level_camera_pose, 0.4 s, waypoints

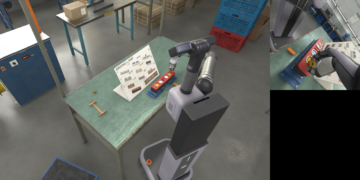R 341 995 1171, 1 100 -2, -68 -1 -73, 19, tips 13 23 104, 20 55 105, 4 55 104, -9 36 46. Base. Camera 1915, 1 74 68, 100 -1 0
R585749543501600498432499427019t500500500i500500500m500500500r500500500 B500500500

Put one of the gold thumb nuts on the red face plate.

R586751544501600498431499428005t502521492i498489496m500491496r500499501
